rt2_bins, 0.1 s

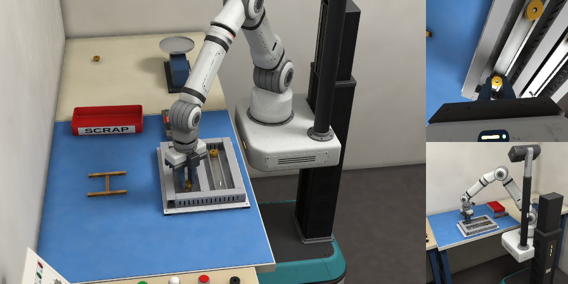R 400 404 894, 0 0 -100, -87 -50 0, 23. Base. Camera 529 1731 1959, -12 -81 -57, -99 15 0

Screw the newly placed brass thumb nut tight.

0 128 128 128 128 128 87 255 128 128 128
